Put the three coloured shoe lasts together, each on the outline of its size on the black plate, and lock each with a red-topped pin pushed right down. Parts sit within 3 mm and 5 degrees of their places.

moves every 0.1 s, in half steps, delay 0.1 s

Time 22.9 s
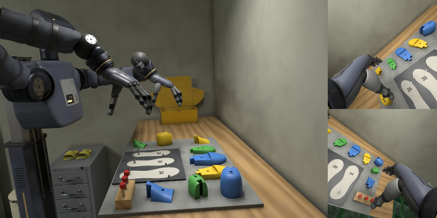C511 R470536430500600500600500491096t515488623i521606624m504606625r487607622l472604602e379469389 L499545510500600500400500509096t515512623i521394624m504394625r487393622l472396602e468513592

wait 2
Li501500500r500511501l500502501
Li502500500m501500500r500542494l502524507
Li502500500m502500500r502564467l506554496
Lr503552448l507562468
Lr502524453l504539454
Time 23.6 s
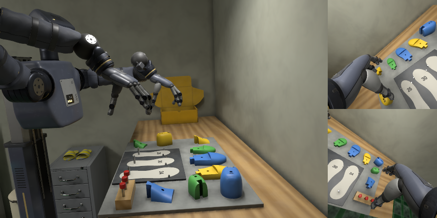C511 R470536430500600500600500491096t515488623i521606624m504606625r487607622l472604602e379469389 L499545510500600500400500509096t515512623i523394624m505394625r488449604l476436606e468513592

Li501500500
Ll500500485
Lr500500498l501500497
Lr500500498l501500498
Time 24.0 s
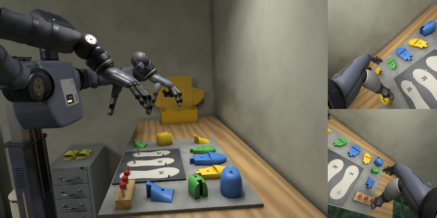C511 R470536430500600500600500491096t515488623i521606624m504606625r487607622l472604602e379469389 L499545510500600500400500509096t515512623i524395624m506394625r490460568l478461563e468513592

Ri501500500r500489501l500498501 Ll501500498
Ri502500500m501500500r500458494l502476507
Rm502500500r502436467l506446496 Ll500500498
Rm502500500r503448447l507438468
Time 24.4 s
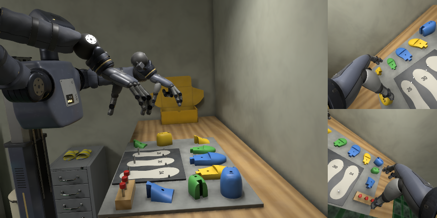C511 R470536430500600500600500491096t515488623i523605624m505606625r488564615l474578609e380469389 L499545510500600500400500509096t515512623i524395624m506394625r490460566l479461561e468513592

Ri501500500r502475456l504461454
Rl502488462
hold
Rr500501495l501501494
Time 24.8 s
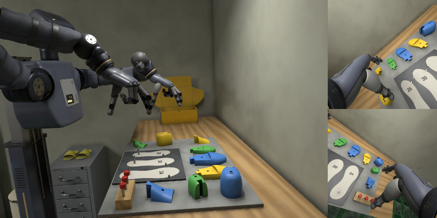C511 R470536430500600500600500491096t515488623i524605624m506606625r490539571l479539562e379469389 L499545510500600500400500509096t515512623i524395624m506394625r490460566l478461560e468513592

R501500498r500500498l500500498
R503496490501502498500r500500498
R507492475501504496500r500500498
R511488457502506494500r500500498
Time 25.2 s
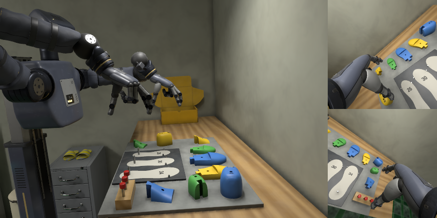C511 R470535428501600500599499490096t515488623i524605624m506606625r490539568l478539560e378470388 L499545510500600500400500509096t515512623i524395624m506394625r490460566l478461560e468513592

R513488441505508491500r500501499
R517490428505510491500r500501499e472560469
R518498418505510491500e475576465
R519506414507508492500e479586466
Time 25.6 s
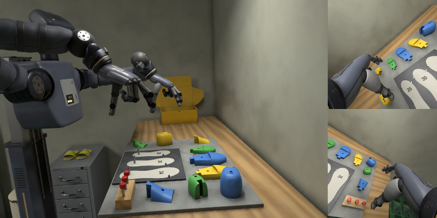C511 R474533413508600504598493483096t515488623i524605624m506606625r490540566l478539560e373483382 L499545510500600500400500509096t515512623i524395624m506394625r490460566l478461560e468513592

R521518416509506492500e486592471
R523534423507504496500e499598475
R529548438507500498500e515606479
R538560457508494500500e532606484
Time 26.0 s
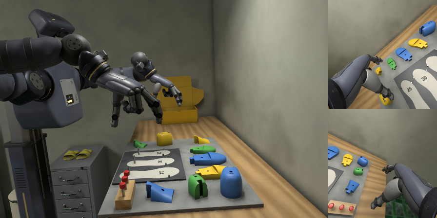C511 R479540397512599511597490480096t515488623i524605624m506606625r490540566l478539560e372504376 L499545510500600500400500509096t515512623i524395624m506394625r490460566l478461560e468513592

R548568479506488502500e548606493
R556572500503484503500e568598504
R566568524501478504500e580582511
R572558545496474505500e586570519
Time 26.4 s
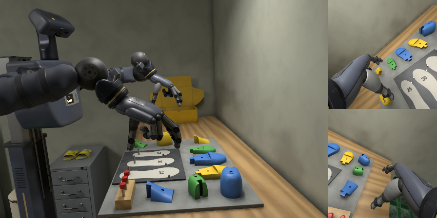C511 R491555396508598516599493492096t515488623i524605624m506606625r490540566l478539560e386525376 L499545510500600500400500509096t515512623i524395624m506394625r490460566l478461560e468513592

R572548559493470504500e593550526
R569540569491470503500e589536531
R565528569489470501500e586526534
R557518567487472500500e578514534
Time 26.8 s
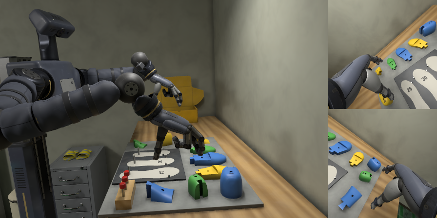C511 R506564410502599511599497515096t515488623i524605624m506606625r490540566l478539560e406534383 L499545510500600500400500509096t515512623i524395624m506394625r490460566l478461560e468512592

R548508562487474500500e568504531
R538502553487478500500e557498527
R530500540490484499500e543498523
R519498527494490500500e528498517
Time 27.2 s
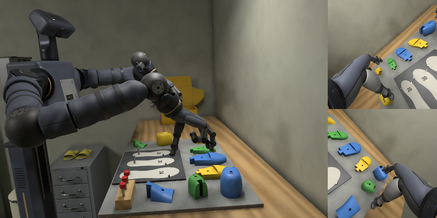C511 R515565421500600502595500531096t515488623i524605624m506606625r490540566l478539560e419534389 L499545510500600500400500509096t515512623i524395624m506394625r490460566l478461560e468513592

R509498513496494499500e512498508
Re502498501
hold
hold
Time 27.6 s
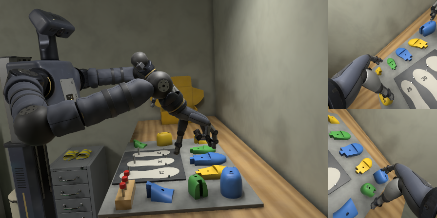C511 R517565422500600500594500534096t515488623i524605624m506606625r490540566l478539560e420534390 L499545510500600500400500509096t515512623i524395624m506394625r490460566l478461560e468513592

hold
R499510502t500502501i500497501m500499500 L498486506500504500500t500498501i500503501m500501500
R499520502t500508502i500493502m500496500r500500499l501500499 L496478513500512500500t500492502i500507502m500504500r500500499l501500499
R500522500t500504501i500496501m500495500r501500500l501500500 L493506529500528500500t500498500i500504501m500501500r501500500l501500500
R500522500t500505501i500496500m500495500r500500501 L492542548500546500500t500487503i499509502m500508501r500500498l500500498
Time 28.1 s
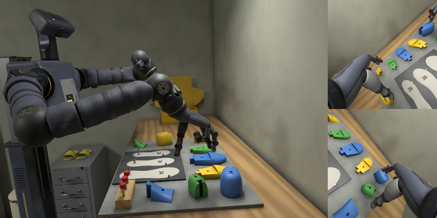C511 R517568422500600500594500534095t515492624i524601626m506604625r490540566l479539559e420535390 L498543512500600500401500516095t515508624i524399626m506396625r490460565l479461559e466513597

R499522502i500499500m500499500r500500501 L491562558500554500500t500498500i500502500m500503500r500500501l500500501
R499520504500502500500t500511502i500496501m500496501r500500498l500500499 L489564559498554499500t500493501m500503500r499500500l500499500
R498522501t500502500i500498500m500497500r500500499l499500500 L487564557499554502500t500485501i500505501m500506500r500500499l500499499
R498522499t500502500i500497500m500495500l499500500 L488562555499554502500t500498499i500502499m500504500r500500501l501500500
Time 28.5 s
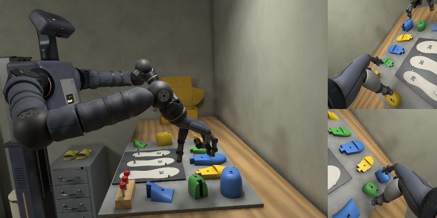C511 R517573423500600500594500533084t515499626i524598626m506600626r490540565l479539559e419537390 L496556524500600500415500552085t515501625i524403626m506400626r490460565l479461559e456522617

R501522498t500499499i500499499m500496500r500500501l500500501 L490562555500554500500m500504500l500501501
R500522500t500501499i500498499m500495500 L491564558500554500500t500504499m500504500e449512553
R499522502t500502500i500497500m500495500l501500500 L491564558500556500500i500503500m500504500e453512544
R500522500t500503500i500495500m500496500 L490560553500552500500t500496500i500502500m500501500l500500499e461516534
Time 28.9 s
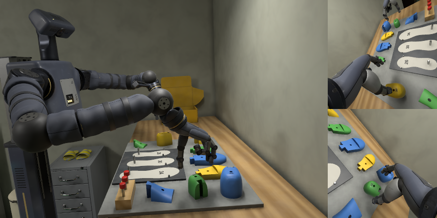C511 R516578422500600500594500533079t515500625i523594625m506594626r490540566l478539560e419539390 L494569536500600500443500582078t515499625i524405625m506406626r490460566l478461560e445526629

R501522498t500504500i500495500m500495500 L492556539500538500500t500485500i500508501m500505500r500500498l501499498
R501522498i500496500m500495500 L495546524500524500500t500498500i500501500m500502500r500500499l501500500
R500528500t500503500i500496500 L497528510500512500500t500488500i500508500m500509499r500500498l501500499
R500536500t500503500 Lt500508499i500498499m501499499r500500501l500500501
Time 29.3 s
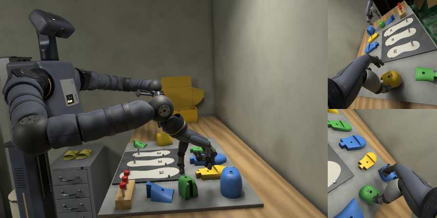C511 R517582422500600500594500533070t515504625i523589625m506588626r490540566l479539560e418541391 L493580544500600500465500594065t515490625i524411626m506410626r490460565l479461559e441530632

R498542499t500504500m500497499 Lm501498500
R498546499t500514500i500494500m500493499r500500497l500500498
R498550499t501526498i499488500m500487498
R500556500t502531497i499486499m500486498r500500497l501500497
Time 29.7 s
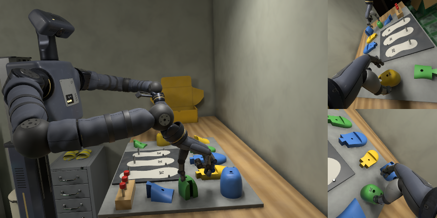C511 R516587423501600500595499533063t514505624i523584626m506583625r490540565l479539559e418543391 L492580544500600500465500594072t515496624i524409625m507409625r490460566l479461560e441530632

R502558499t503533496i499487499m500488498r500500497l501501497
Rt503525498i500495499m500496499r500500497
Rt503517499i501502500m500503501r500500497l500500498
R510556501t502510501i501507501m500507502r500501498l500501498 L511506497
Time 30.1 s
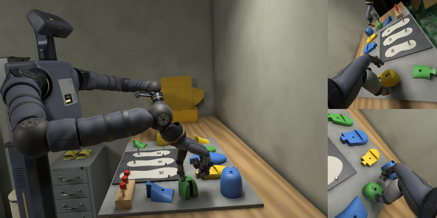C511 R515587422498600499595502532045t513510623i522571624m506570623r490540561l479540555e419543392 L491580544500600500465500594073t515497624i524409625m507409625r490460566l479461560e441530632

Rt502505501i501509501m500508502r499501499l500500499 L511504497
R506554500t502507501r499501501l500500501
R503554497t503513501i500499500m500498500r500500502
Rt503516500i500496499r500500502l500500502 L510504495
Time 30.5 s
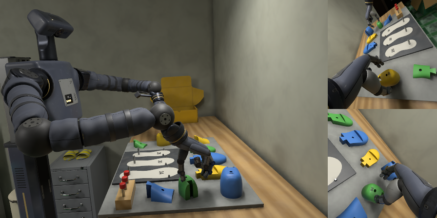C511 R516587423498600498595502532058t513506623i524580626m506579625r490541560l479540555e420543392 L491580545500600500465500594073t515497624i524409625m507409625r490460566l479461560e441530632

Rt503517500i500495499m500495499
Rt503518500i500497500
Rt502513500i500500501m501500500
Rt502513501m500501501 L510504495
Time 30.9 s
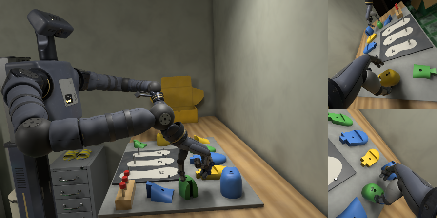C511 R516587423498600498595502532052t513507623i524575625m506574624r490541562l478540556e419543392 L491580544500600500465500594073t515497624i524409625m507409625r490460566l479461560e441530632

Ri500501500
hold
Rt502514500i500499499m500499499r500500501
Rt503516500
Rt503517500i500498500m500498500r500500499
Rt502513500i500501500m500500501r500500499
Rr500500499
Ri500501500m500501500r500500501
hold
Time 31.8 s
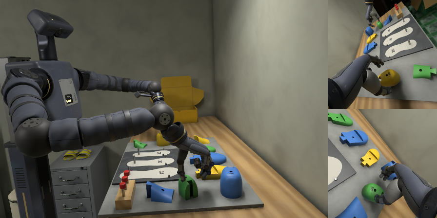C511 R516587423498600498595502532052t513507623i524575625m506574625r490541563l478540556e419543392 L491580544500600500465500594073t515497624i524409625m507409625r490460566l479461560e441530632

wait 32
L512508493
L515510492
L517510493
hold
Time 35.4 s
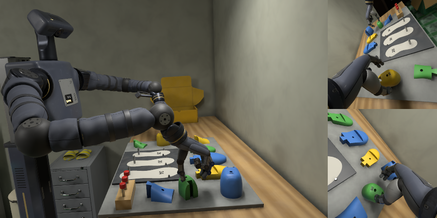C511 R516587423498600498595502532052t513507623i524575625m506574625r490541563l478540556e419543392 L493581544500600500465500594073t515497624i524409625m507409625r490460566l479461560e442530631

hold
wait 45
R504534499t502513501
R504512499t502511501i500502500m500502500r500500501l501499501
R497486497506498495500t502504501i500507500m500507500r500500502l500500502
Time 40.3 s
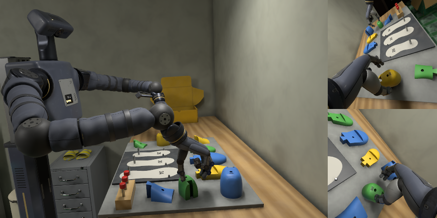C511 R516587423498600498595503533051t513508623i524575625m506574625r490541563l478540556e419542392 L493581544500600500465500594073t515497624i524409625m507409625r490460566l479461560e442530631

R484468499504496495500t502500501i500511501m500512501l500499503
R468472501502494494500t501496500r500500502l500500502
R460488503501494496500i500505500e464482475
R473500500r500499501e475488484
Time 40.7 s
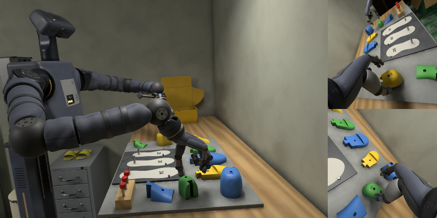C511 R511583423500600500593500536062t515508624i524586626m506585626r490541565l478539559e413540387 L494581543500600500465500594073t515497624i524409625m507409625r490460566l479461560e442530631

R490502499502498501500
R500504500
hold
R500502500
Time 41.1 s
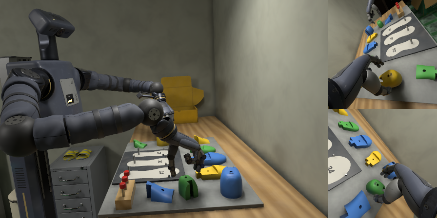C511 R509583422500600501593500537064t515507624i524586625m506586626r490540566l479539559e412539387 L494582543500600500465500594073t515497624i524409625m507409625r490460566l479461560e442530631

R500518500
R500538500
R500544500500498500500
R500540500t500501500
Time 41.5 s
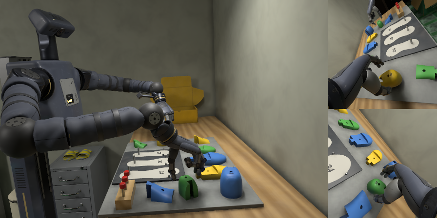C511 R509588422500600501593500537064t515507624i524586625m506586626r490540566l479539559e412541387 L494581543500600500465500594073t515497624i524409625m507409625r490460566l479461560e442530631

R500532500t500507500i500497500m500497499
R500524500t500503500m500498499
Rt500508500i500496500m500496499
R500504500t500499500i500499500m500500501
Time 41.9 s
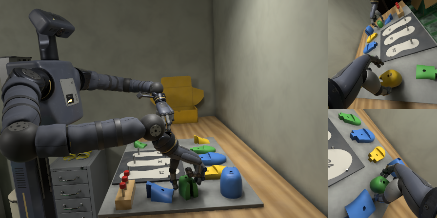C511 R509594422500600501593500538058t515511624i524584625m506584625r490540566l479539559e412543388 L494581543500600500465500594073t515497624i524409625m507409625r490460566l479461560e442530631

Rt500498500
R500500500t500506500i500492500m500493500
Rt500512500i500488500m500488500
Ri500488500m500487500
